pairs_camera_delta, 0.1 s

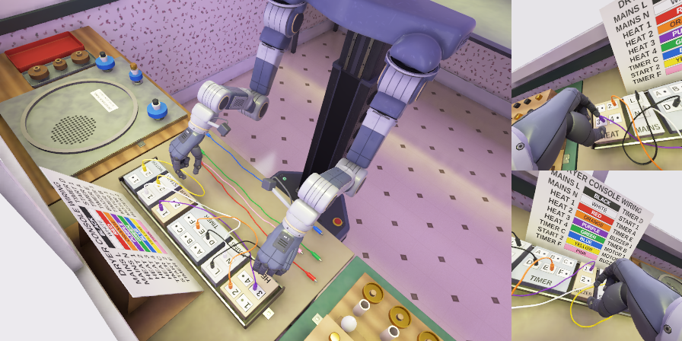R -194 7 983, 2 75 66, -84 37 -40, 11, tips 15 29 124, 15 66 125, 6 43 74, -10 40 66, -22 39 59. L 14 224 826, -24 54 81, 52 -63 58, 10, tips 15 -29 124, 15 -65 125, 7 -43 74, -10 -40 66, -22 -39 59. Base. Camera 920, 7 -62 -78

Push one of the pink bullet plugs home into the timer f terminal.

R: position x=-7 y=-24 z=+27 rotation rx=+7.9 ry=-4.4 rz=+2.3 grip=-1 thumb thumb_x=+0 thumb_y=+0 thumb_z=+0 index index_x=+0 index_y=+0 index_z=+0 middle middle_x=+0 middle_y=+0 middle_z=+0 ring ring_x=+0 ring_y=+0 ring_z=+0 little little_x=+0 little_y=+0 little_z=-1 | L: position x=+19 y=-10 z=+19 rotation rx=-4.8 ry=+7.1 rz=-3.5 grip=-1 thumb thumb_x=+0 thumb_y=+1 thumb_z=+0 index index_x=-1 index_y=+0 index_z=+0 middle middle_x=+0 middle_y=+0 middle_z=+0 ring ring_x=+0 ring_y=+0 ring_z=+0 little little_x=+1 little_y=+0 little_z=-1 | base forward=+0 left=+0 turn_left=+0.0
